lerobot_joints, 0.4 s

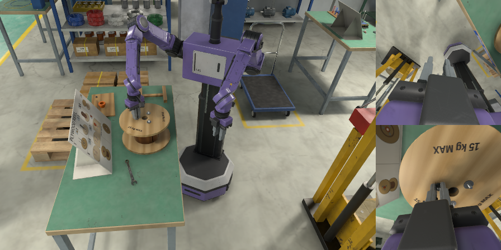R joints 139 27 18 99 -25 -60 155, 522 -267 1026, 0 0 -100, -92 40 0, 12. L joints 143 -2 4 82 19 -72 -2, 573 213 1114, 0 0 -100, -44 -90 0, 28. Torso joints 828. Base. Camera 1500 407 1981, -71 -27 -66, -38 92 3
{"right_j1.pos": 139.2, "right_j2.pos": 26.8, "right_j3.pos": 17.7, "right_j4.pos": 98.9, "right_j5.pos": -25.4, "right_j6.pos": -60.3, "right_j7.pos": 155.0, "right_grip.pos": 13, "left_j1.pos": 143.5, "left_j2.pos": -1.8, "left_j3.pos": 3.7, "left_j4.pos": 82.5, "left_j5.pos": 18.7, "left_j6.pos": -71.6, "left_j7.pos": -1.6, "left_grip.pos": 30, "t1.pos": 828.3, "forward.pos": 0.0, "left.pos": 0.0, "turn_left.pos": 0.0}

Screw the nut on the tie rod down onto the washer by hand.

{"right_j1.pos": 139.2, "right_j2.pos": 26.9, "right_j3.pos": 17.7, "right_j4.pos": 98.8, "right_j5.pos": -25.4, "right_j6.pos": -60.5, "right_j7.pos": 155.0, "right_grip.pos": 29, "left_j1.pos": 143.5, "left_j2.pos": -1.8, "left_j3.pos": 3.7, "left_j4.pos": 82.5, "left_j5.pos": 18.7, "left_j6.pos": -71.6, "left_j7.pos": -1.6, "left_grip.pos": 30, "t1.pos": 828.4, "forward.pos": 0.0, "left.pos": 0.0, "turn_left.pos": 0.0}
